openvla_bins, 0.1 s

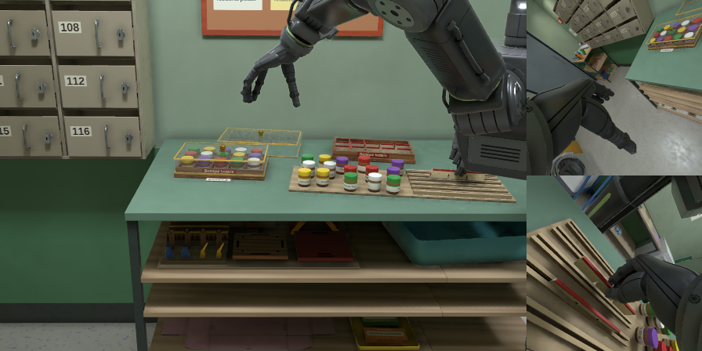R 562 -11 1596, -23 91 35, -13 33 -93, 0, tips 12 34 105, 19 45 105, 5 45 106, -8 34 48, -18 34 44. L 21 -151 1105, -1 94 34, 87 17 -47, 81, tips 13 10 103, 18 -89 104, 3 -90 105, -11 -90 102, -24 -88 86. Base. Camera 581, 1 -94 -34

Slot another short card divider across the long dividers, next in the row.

124 119 133 128 137 131 2 128 128 128 128 128 128 128 128 128 128 128 128 128 128 128 128 128 128 128 128 128 255 128 128 128 128 128 128 128 128 128 128 128 128 128 128 128 128 128 128
